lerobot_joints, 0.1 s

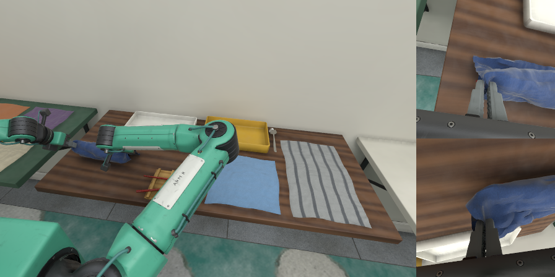R joints 107 31 -105 116 -118 69 -88, 609 -54 87, 60 12 -79, -6 99 11, 3. L joints 102 52 -101 120 -117 64 -108, 615 185 85, 59 -16 -79, -11 -99 12, 6. Torso joints 472. Base. Camera -41 -431 698, 78 4 -62, 8 -100 4
{"right_j1.pos": 106.7, "right_j2.pos": 30.5, "right_j3.pos": -105.3, "right_j4.pos": 115.7, "right_j5.pos": -118.2, "right_j6.pos": 68.6, "right_j7.pos": -87.8, "right_grip.pos": 2, "left_j1.pos": 101.8, "left_j2.pos": 51.7, "left_j3.pos": -100.6, "left_j4.pos": 120.0, "left_j5.pos": -116.8, "left_j6.pos": 63.9, "left_j7.pos": -107.9, "left_grip.pos": 6, "t1.pos": 471.7, "forward.pos": 0.0, "left.pos": 0.0, "turn_left.pos": 0.0}

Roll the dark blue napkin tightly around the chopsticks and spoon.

{"right_j1.pos": 106.1, "right_j2.pos": 30.5, "right_j3.pos": -106.7, "right_j4.pos": 118.8, "right_j5.pos": -127.4, "right_j6.pos": 69.8, "right_j7.pos": -82.7, "right_grip.pos": 4, "left_j1.pos": 101.1, "left_j2.pos": 52.9, "left_j3.pos": -102.2, "left_j4.pos": 123.3, "left_j5.pos": -126.6, "left_j6.pos": 62.1, "left_j7.pos": -102.7, "left_grip.pos": 7, "t1.pos": 471.8, "forward.pos": 0.0, "left.pos": 0.0, "turn_left.pos": 0.0}
